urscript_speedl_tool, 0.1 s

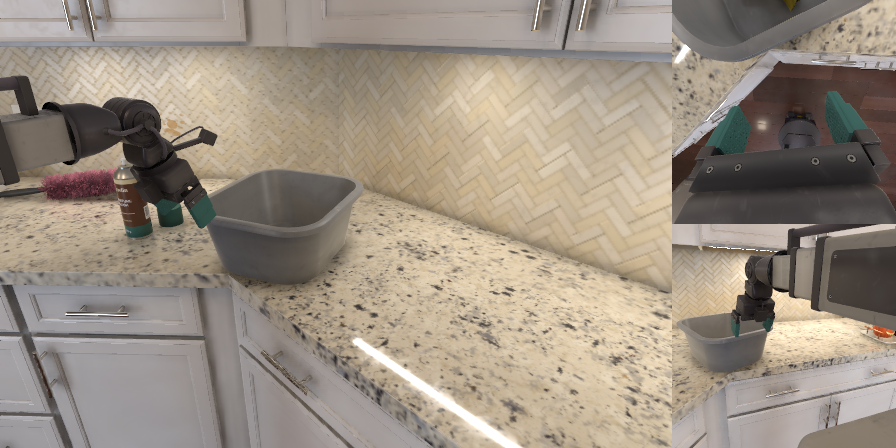R -271 296 706, 21 93 31, 83 0 -56, 94. Camera 1413, 0 42 91, 100 0 0

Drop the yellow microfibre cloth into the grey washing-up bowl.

halt
